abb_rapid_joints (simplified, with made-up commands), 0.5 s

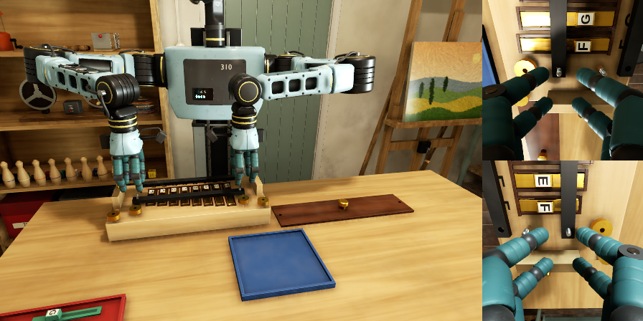R joints 102 52 -103 112 95 -84 50, 443 -192 106, 0 0 -100, 99 15 0, 27, tips 19 -21 131, 19 22 131, -19 19 130, -19 -19 130. L joints 96 35 -96 113 -87 86 -94, 405 80 103, 0 0 -100, -99 -15 0, 26, tips 19 21 131, 19 -21 131, -19 -19 130, -19 19 130. Torso joints 636. Base. Camera 1083 46 442, -92 4 -40, 4 100 1
T_ROB_R: MoveAbsJ [101.9,52.0,-103.2,111.8,95.1,-83.7,50.1], v10, fine, tool0;
T_ROB_R: g_MoveTo 26.7;
T_ROB_R: Set_thumb [18.7,-21.4,130.9];
T_ROB_R: Set_index [18.6,21.5,131.5];
T_ROB_R: Set_middle [-18.6,18.9,130.5];
T_ROB_R: Set_ring [-18.6,-18.7,130.3];
T_ROB_L: MoveAbsJ [95.8,35.0,-96.1,113.2,-86.9,85.5,-93.7], v10, fine, tool0;
T_ROB_L: g_MoveTo 26.3;
T_ROB_L: Set_thumb [18.5,21.1,130.6];
T_ROB_L: Set_index [18.6,-21.3,130.9];
T_ROB_L: Set_middle [-18.6,-18.9,130.5];
T_ROB_L: Set_ring [-18.6,18.5,130.4];
Set_torso [636.5];
Set_base [0.0,0.0,0.0];

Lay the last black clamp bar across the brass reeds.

T_ROB_R: MoveAbsJ [103.9,63.3,-104.5,130.7,93.1,-84.5,57.9], v200, fine, tool0;
T_ROB_R: g_MoveTo 27.1;
T_ROB_R: Set_thumb [18.8,-21.7,131.0];
T_ROB_R: Set_index [18.6,22.1,131.5];
T_ROB_R: Set_middle [-18.6,21.1,130.9];
T_ROB_R: Set_ring [-18.6,-21.1,130.9];
T_ROB_L: MoveAbsJ [97.4,35.9,-95.0,127.1,-85.6,85.9,-80.7], v150, fine, tool0;
T_ROB_L: g_MoveTo 26.2;
T_ROB_L: Set_thumb [18.5,21.4,130.7];
T_ROB_L: Set_index [18.6,-21.0,131.1];
T_ROB_L: Set_middle [-18.6,-20.9,130.9];
T_ROB_L: Set_ring [-18.6,20.5,131.0];
